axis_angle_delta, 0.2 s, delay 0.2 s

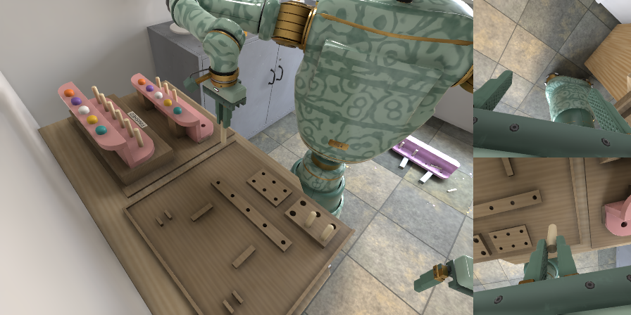R 327 -317 212, 1 1 -100, -36 -93 -1, 14. L 498 278 111, 0 0 -100, 0 -100 0, 110. Base. Camera 797 -83 638, -63 -25 -74, -42 91 5

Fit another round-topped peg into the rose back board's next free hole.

right position: -4.5 -9.1 -0.1; rotation: -0.88 0.45 -0.13 0.6; gripper: 0.0
left position: 0.0 0.0 0.0
base: 0.0 0.0 0.0
